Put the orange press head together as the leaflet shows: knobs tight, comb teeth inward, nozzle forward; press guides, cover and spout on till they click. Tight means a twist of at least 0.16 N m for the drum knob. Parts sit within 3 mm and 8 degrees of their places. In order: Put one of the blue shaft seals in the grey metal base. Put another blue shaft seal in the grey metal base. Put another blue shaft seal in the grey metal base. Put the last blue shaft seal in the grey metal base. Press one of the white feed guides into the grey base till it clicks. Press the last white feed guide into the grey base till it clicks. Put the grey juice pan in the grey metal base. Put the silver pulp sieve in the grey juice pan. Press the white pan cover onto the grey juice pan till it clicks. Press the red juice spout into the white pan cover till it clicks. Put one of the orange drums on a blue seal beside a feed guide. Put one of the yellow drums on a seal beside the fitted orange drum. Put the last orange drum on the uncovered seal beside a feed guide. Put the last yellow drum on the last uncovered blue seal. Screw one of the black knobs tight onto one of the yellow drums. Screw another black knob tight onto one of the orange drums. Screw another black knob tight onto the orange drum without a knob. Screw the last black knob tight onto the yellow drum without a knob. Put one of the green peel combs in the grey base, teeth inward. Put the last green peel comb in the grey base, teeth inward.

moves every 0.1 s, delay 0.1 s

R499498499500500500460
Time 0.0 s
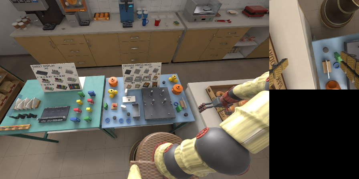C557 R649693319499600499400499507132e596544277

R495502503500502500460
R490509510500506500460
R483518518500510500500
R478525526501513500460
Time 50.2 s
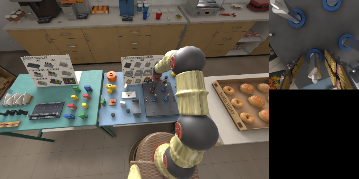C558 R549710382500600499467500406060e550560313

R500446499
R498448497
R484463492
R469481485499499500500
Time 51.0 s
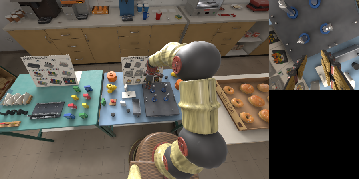C557 R533686375501600499468500405041e543546298

R455513477
R455513477
R455514477500499501500
R454514478
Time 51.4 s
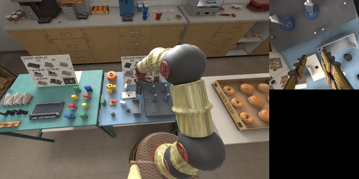C557 R514692366501600500469500405041e535547296

R454513478
R455513478500499501500
R455513478
R457513478
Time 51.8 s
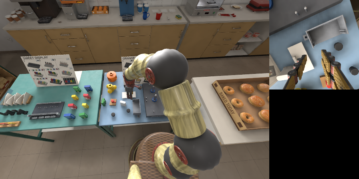C557 R494698357501600500470501405041e525549295

R465510482
R475506487
R488502494
R497500498
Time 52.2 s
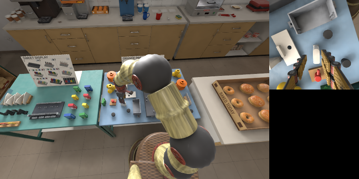C557 R479703350502600500470501405041e516552294

hold
R501498499500499501500
hold
hold
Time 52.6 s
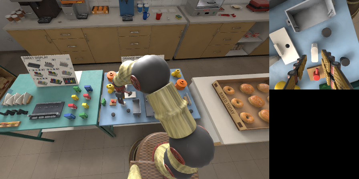C557 R478703350501600500471500404041e516553294

R501506499500501500500
R501515499
R500522498500501501500
R500522498
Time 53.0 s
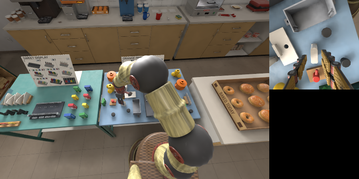C557 R478707350501600500470500405041e514555296

R501519498
R501513499
R501506499
hold
